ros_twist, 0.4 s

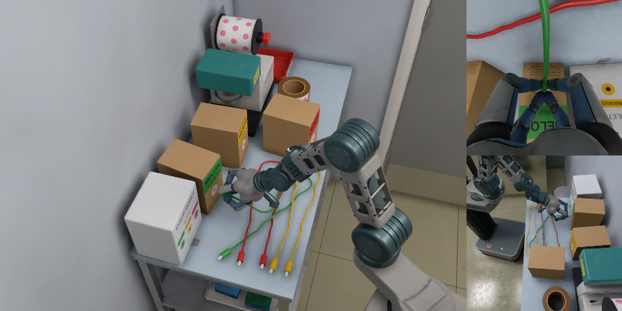R 701 -54 872, 73 12 -68, 36 77 52, 9, tips 0 -20 155, 21 0 156, 0 8 150, -8 0 150. Camera 108 650 2089, 41 -52 -75, -82 -57 -5

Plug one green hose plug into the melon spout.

twist: {linear: {x: 0.039, y: 0.004, z: -0.004}, angular: {x: 0.01, y: 0.03, z: -0.05}}
gripper: {position: 0.000}
thumb: {thumb_x: 0.000, thumb_y: 0.000, thumb_z: 0.000}
index: {index_x: 0.000, index_y: 0.000, index_z: 0.000}
middle: {middle_x: 0.000, middle_y: 0.000, middle_z: 0.000}
ring: {ring_x: 0.000, ring_y: 0.000, ring_z: 0.000}
